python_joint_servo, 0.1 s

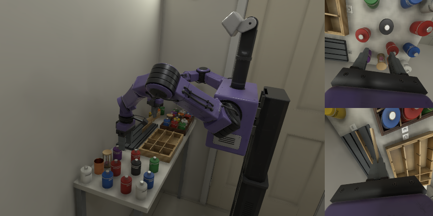R joints 98 47 75 100 -58 -96 -1, 517 -200 114, 1 0 -100, -99 15 -1, 3. L joints 134 35 31 107 -42 -66 62, 487 219 124, 0 0 -100, 0 100 0, 57. Torso joints 729. Base. Camera 38 1038 677, 31 -88 -36, -93 -36 9
right.servo_j([1.703, 0.827, 1.316, 1.738, -1.008, -1.670, -0.023])
right.gripper.move(0.003)
left.servo_j([2.332, 0.612, 0.548, 1.873, -0.732, -1.143, 1.085])
left.gripper.move(0.057)
torso.move(0.729)
base.move(0.000, 0.000, 0.000)

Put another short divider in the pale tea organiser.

right.servo_j([1.767, 0.813, 1.275, 1.798, -0.969, -1.665, 0.227])
right.gripper.move(0.000)
left.servo_j([2.332, 0.612, 0.548, 1.874, -0.733, -1.143, 1.085])
